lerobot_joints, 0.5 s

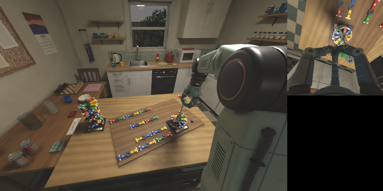R joints 39 9 96 4 71 -22, 352 -280 1179, 0 -1 -100, 95 -31 0, 13, tips 0 -15 144, 12 7 144, -13 8 144. Torso joints 303. Base. Head -25 35. Camera 50 173 1573, 75 -35 -57, -42 -91 0
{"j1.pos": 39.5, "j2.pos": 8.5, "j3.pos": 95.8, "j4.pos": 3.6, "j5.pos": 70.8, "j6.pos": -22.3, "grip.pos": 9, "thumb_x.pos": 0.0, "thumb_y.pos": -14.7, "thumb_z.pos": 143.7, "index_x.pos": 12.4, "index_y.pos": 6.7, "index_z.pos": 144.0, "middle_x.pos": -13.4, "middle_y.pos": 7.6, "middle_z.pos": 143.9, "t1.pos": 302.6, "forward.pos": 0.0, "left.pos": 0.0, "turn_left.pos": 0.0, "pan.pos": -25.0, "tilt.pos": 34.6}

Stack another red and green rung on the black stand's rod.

{"j1.pos": 39.2, "j2.pos": 10.2, "j3.pos": 99.6, "j4.pos": 3.7, "j5.pos": 65.3, "j6.pos": -22.3, "grip.pos": 0, "thumb_x.pos": 0.0, "thumb_y.pos": 2.3, "thumb_z.pos": 134.7, "index_x.pos": -13.6, "index_y.pos": -5.3, "index_z.pos": 125.0, "middle_x.pos": 12.6, "middle_y.pos": -4.4, "middle_z.pos": 124.9, "t1.pos": 302.6, "forward.pos": -0.2, "left.pos": 0.0, "turn_left.pos": 0.0, "pan.pos": -24.8, "tilt.pos": 34.6}
